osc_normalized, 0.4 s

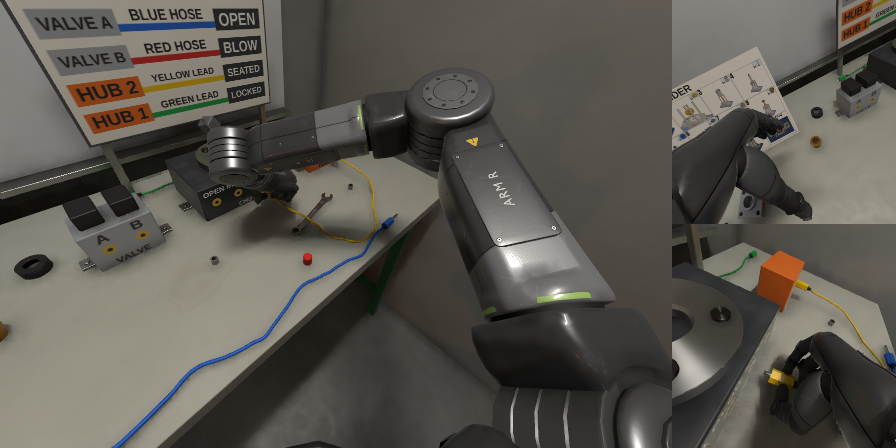R 627 -210 30, 30 7 -95, 23 -97 0, 4, tips 18 33 106, 19 59 108, 7 45 62, -10 43 56, -22 42 51. L 413 302 240, 5 -31 -95, -99 -17 0, 96, tips 15 12 123, 21 -106 124, 4 -106 125, -13 -107 122, -28 -104 102. Base. Head -33 36. Camera 157 -46 434, 56 -44 -70, -54 -84 10

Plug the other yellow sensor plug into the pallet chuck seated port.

[0.101, 0.031, 0.006, 0.011, -0.006, -0.045, 1.00, 0.000, 0.000, 0.000, 0.000, 0.000, 0.000, 0.000, 0.000, 0.000, 0.000, 0.000, 0.000, 0.000, 0.000, 0.000, -0.003, -0.002, 0.002, 0.000, 0.000, 0.000, -1.00, 0.000, 0.000, 0.000, 0.000, 0.000, 0.000, 0.000, 0.000, 0.000, 0.000, 0.000, 0.000, 0.000, 0.000, 0.000, -0.001, -0.001, -0.001, 0.000, 0.000]
